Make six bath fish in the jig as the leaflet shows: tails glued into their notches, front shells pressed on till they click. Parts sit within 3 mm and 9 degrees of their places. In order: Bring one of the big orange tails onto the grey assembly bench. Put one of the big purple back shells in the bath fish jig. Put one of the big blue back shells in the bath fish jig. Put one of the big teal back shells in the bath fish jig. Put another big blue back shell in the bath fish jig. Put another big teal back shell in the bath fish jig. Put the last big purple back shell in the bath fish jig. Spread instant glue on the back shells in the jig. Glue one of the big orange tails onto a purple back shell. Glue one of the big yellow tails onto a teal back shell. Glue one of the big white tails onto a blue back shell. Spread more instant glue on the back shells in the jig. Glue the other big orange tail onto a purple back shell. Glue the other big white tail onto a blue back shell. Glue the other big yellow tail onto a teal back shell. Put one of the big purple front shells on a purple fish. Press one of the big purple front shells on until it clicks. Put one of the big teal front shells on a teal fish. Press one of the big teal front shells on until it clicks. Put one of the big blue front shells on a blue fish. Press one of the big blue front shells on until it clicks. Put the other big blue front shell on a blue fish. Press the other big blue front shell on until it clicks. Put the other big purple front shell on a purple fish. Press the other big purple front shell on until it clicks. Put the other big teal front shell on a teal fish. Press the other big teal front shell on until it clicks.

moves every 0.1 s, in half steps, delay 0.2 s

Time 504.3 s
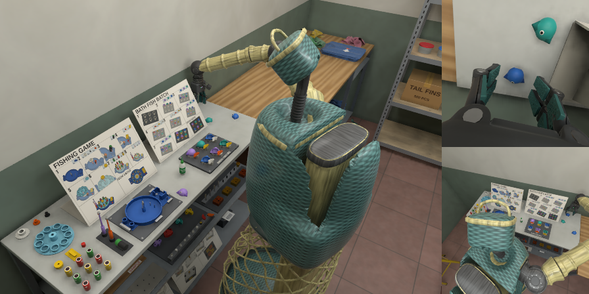C537 R476766709500600499439499421068e584667674

R499502498
hold
hold
hold
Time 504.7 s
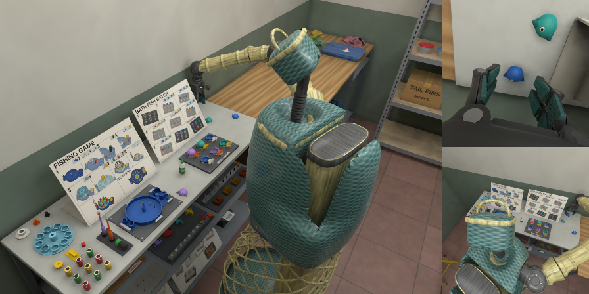C537 R475766709500600500439499421068e583668674

R499498496
hold
hold
R500500500
hold
